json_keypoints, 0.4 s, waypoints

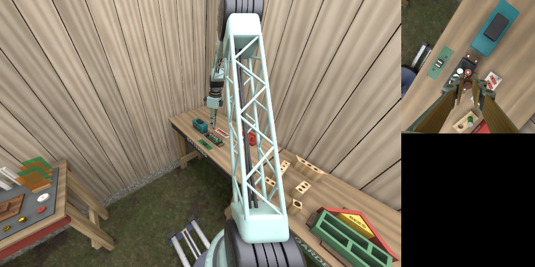R 717 -487 141, 0 0 -100, 45 -90 0, 21. Base. Camera 49 157 740, 63 -49 -60, -61 -79 0
{"arm": {"points": [716.9, -486.4, 261.2, 707.7, -468.6, 141.2, 725.8, -504.9, 141.3]}, "base": [0.0, 0.0, 0.000]}

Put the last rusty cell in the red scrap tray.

{"arm": {"points": [624.8, -605.7, 244.9, 620.1, -597.1, 124.9, 629.0, -615.0, 124.9]}, "base": [-0.2, 0.0, 0.000]}
